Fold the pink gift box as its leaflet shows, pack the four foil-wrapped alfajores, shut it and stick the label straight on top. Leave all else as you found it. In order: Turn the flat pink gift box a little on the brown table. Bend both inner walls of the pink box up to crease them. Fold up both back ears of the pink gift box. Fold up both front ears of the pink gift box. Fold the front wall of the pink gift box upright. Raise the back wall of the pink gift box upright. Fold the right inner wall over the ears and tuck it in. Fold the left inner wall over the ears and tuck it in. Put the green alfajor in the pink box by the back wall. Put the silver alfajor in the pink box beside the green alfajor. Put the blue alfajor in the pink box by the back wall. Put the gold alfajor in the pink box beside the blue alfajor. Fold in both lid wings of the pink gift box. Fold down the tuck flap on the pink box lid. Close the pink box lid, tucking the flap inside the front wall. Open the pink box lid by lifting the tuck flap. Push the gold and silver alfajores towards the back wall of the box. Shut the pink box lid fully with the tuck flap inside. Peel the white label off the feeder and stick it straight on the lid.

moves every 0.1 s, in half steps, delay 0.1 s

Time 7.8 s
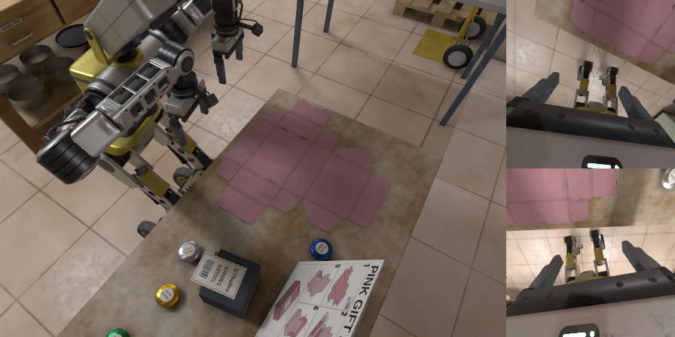C555 R458662396500600500461500408110e412619341 L480661453500600500461500408110e487619523

hold
B505500505
B518500517
B534501530
B543501538
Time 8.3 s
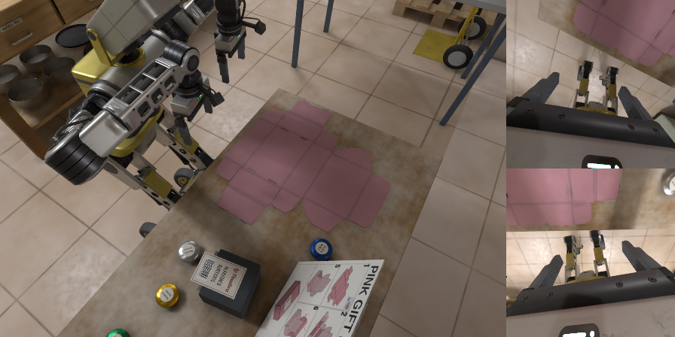C555 R463662396501600500464500407110e417619340 L484660454500600500464500407110e488619524

R504502501 L504502501 B541501536
B529501526
B512501511
hold
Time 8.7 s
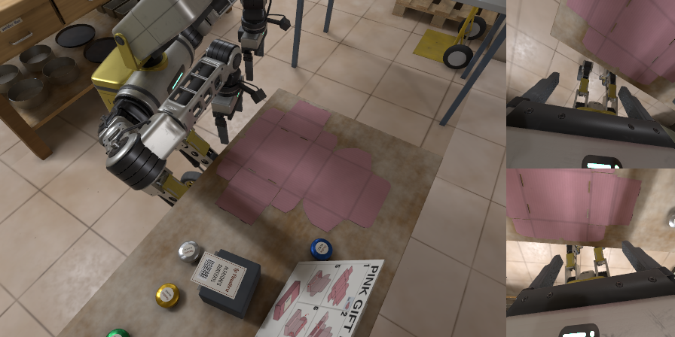C555 R484662398500600500473500404110e444619337 L499661457500600500473500404110e496619527

hold
hold
hold
hold
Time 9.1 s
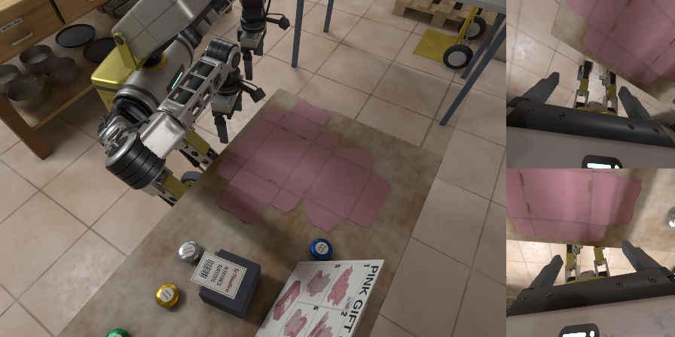C555 R483662398500600500473500404110e445619337 L498661457500600500473500404110e496619528

hold
hold
L507500497498502498500
L513502492495504493500
L522502485493508489500
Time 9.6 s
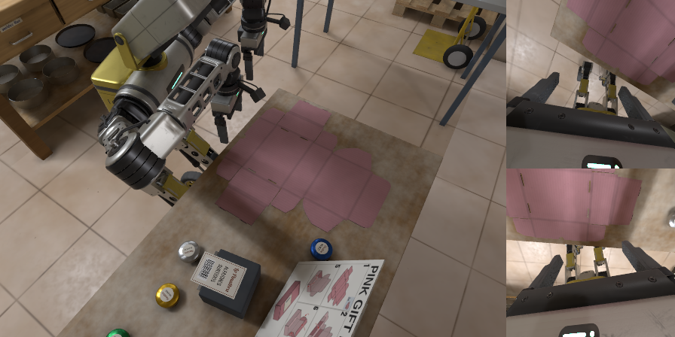C555 R483662398500600500473500404110e445619337 L499661457501600500472500404110e496619528

L533500480492512485500e498498500
L542500476489516480500e496496501
L550498473487520476500e498498502
L559494468486524470500e500500502
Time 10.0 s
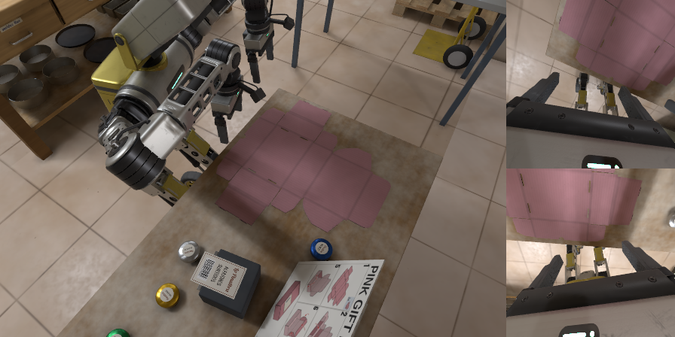C555 R483662398500600500473500404110e445619337 L507661452513599491462497407110e496619528

L568488465487528464500e500500502
L574480462488532458500e500500502
L580472461491536452500
L583462459494540445500e500500500
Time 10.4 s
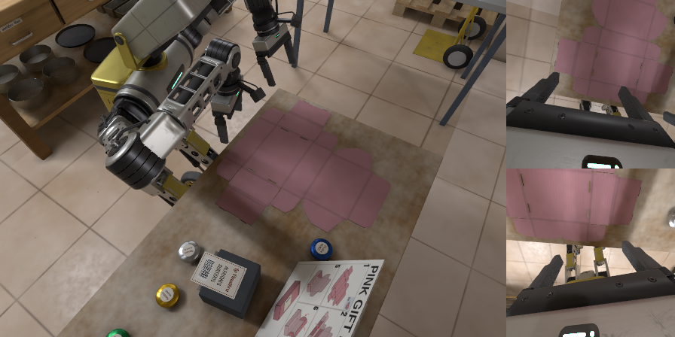C555 R483662398500600500473500404110e445619337 L521658444536590477442502418110e496619528

L583452457498544439500e496496501
L581442457504548432500e496498501
L575434458510550427500e500502502
L567424457517550420500e500500502
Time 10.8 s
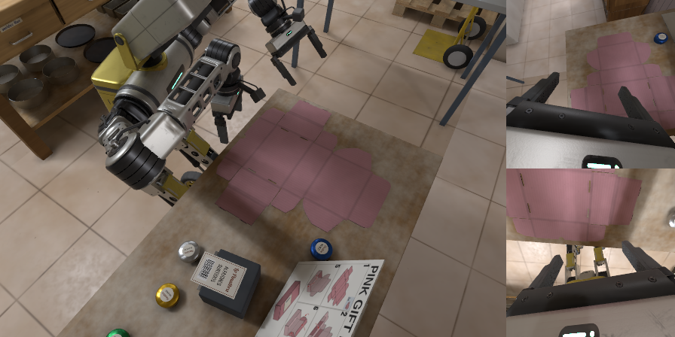C555 R483662398500600500473500404110e445619337 L539647435563567460426534442110e496619528

L556418457524550415500e500498502
L541414455531550409500e500500502
L526416457536550404500e498500502
L508420457542548401500e497502504
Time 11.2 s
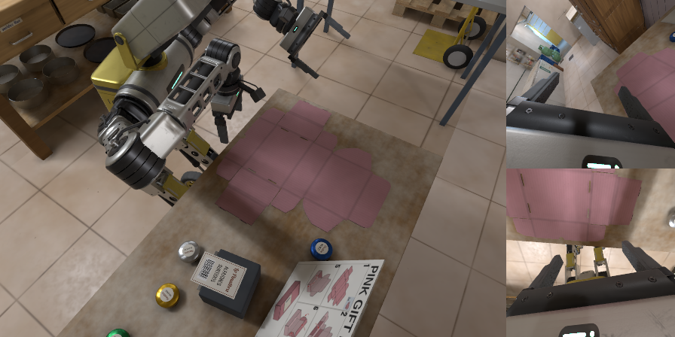C555 R483662398500600500473500404110e445619337 L550629425576531443450584479110e496619528

L492428456549544398500e500502502
L478442456553540394500e500500500
L466458457556538393500
L457474460558536391500
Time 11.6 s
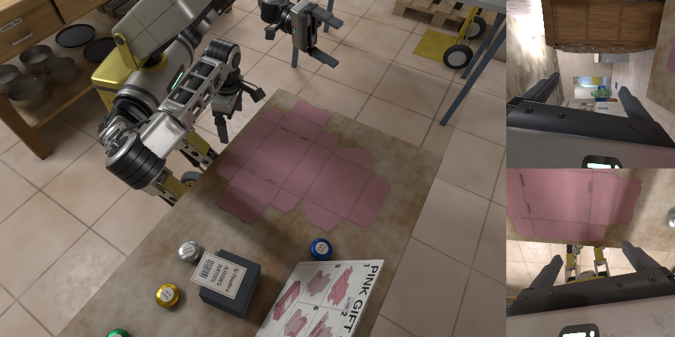C555 R483662398500600500473500404110e445619337 L547616416565500424524595520110e496619528

L453494463560534391500
L450514467560532391500
L451534473560532393500
L456550482559530395500
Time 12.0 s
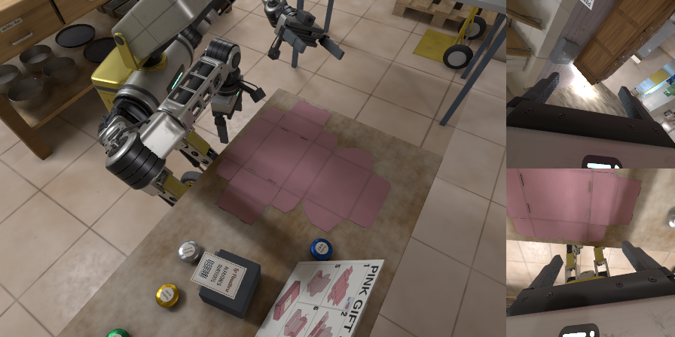C555 R483662398500600500473500404110e445619337 L537616408540494408588533536110e496618528

L463562491559530399500
L470572498558530403500
L481580507557530409500
L492582517556530415500
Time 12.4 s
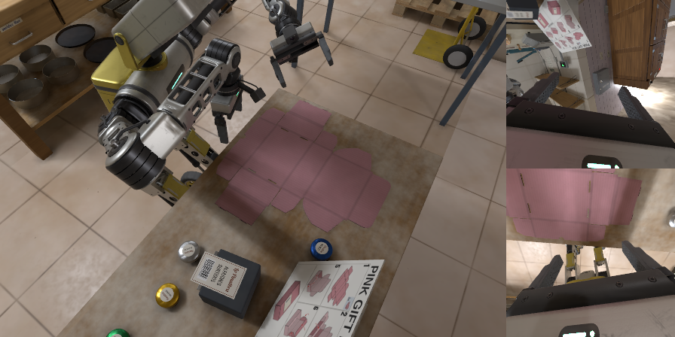C555 R483662398500600500473500404110e445619337 L530628406522511403590460516110e496619528

L501580524554528421500
L508578529551528428500
L514572532550526434500
L519566535547524442500
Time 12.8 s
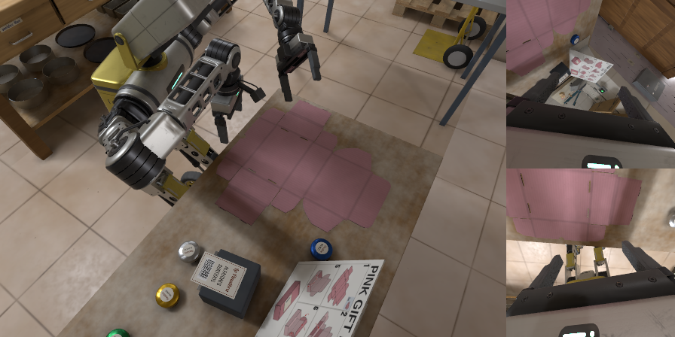C555 R483662398500600500473500404110e445619337 L530647412516541410545416469110e496620529

L521556537541522449500
L521548537538520457500
L522540533534518462500
L520532529529516470500
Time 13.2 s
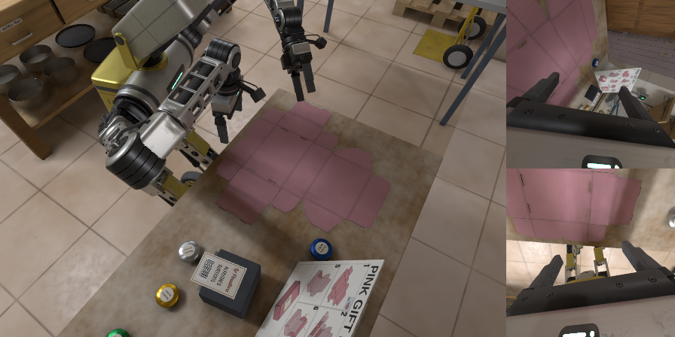C555 R483662398500600500473500404110e445619337 L534658419521558421510419442110e496619529

L517526525523512477500
L513518520517508482500
L509510511512504490500
L503506507507502495500
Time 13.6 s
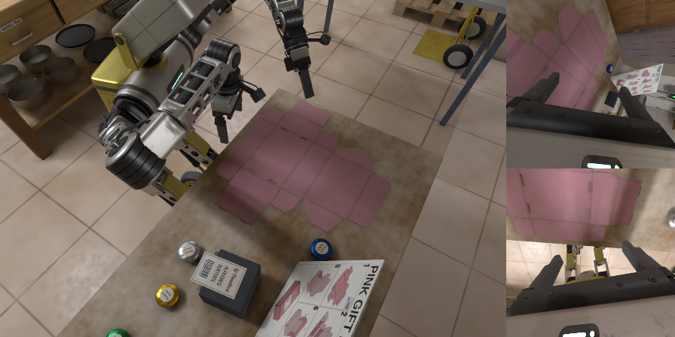C555 R483662398500600500473500404110e445619337 L538664425526567431488431428110e495619529

hold
hold
hold
R511532479500508500460 L500530516517508494460
R522566457500516500460 L501558535536518485460
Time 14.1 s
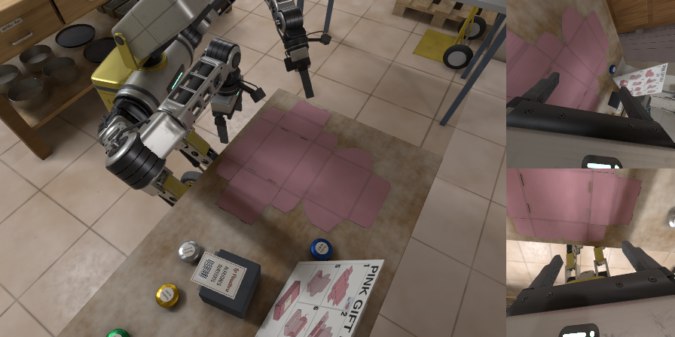C555 R483662398500600500473500404110e445619337 L538664426527569432487433427110e495619529

R528578443500520500460 L502570543545522484460
R529570439500520500480 L500566546547524484473
R529566439500520500500e484534473 L499564548546524486500
R528570441500520500500 L501564547546526488500
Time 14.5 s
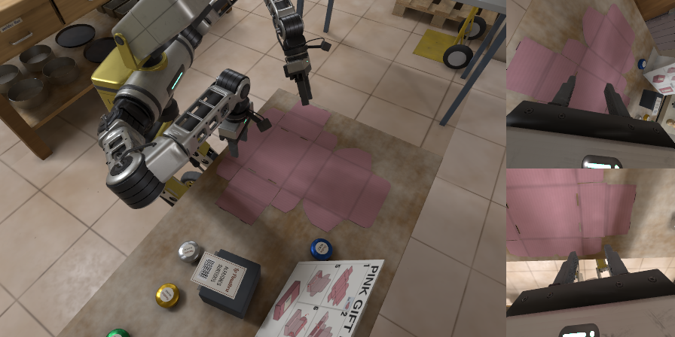C555 R488677387500600500460500408050e443628331 L538677434526583451469459414050e496619526

R523576451498518500500 L502570541544526492500e519512476
R517580464498516500500 L501574533541524494500e524518471
R511568479500512500500 L499566520531518496500e524522471
R503550490500508498500 L499548508521512497500e521524481
